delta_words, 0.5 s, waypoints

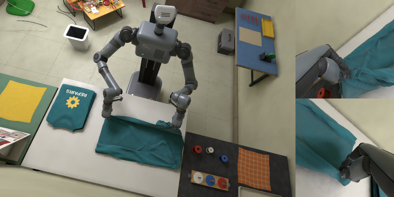R -138 1263 361, 0 100 -1, -22 -1 -98, 0, tips 15 40 124, 24 50 124, 6 51 126, -13 48 121. L 323 1132 267, -2 99 -15, 21 15 97, 0, tips 15 -40 124, 23 -45 123, 6 -51 126, -13 -48 121. Base. Camera 1324, 12 92 38, 99 -13 0

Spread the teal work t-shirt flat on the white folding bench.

R left 1 down 1 near 6 tipaway 2t509542476i498477488m500484491r499501500 L left 6 down 5 near 28 tipaway 3 ccw 6t508459476i498520488m500516491r499499500 B500500500
